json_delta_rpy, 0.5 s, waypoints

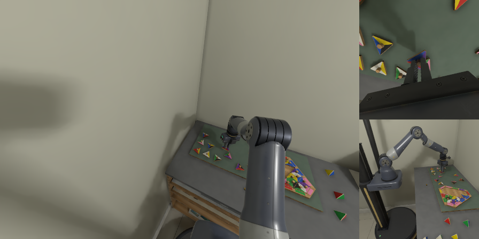R 624 129 74, -1 0 -100, 58 -82 0, 10. Base. Camera 17 192 768, 68 33 -66, 44 -90 0

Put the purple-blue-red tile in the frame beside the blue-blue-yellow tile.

{"arm": {"position": {"x": 22.2, "y": -194.9, "z": 14.9}, "rotation": {"roll": 0.0, "pitch": 0.0, "yaw": -24.6}, "grip": 0.00}}
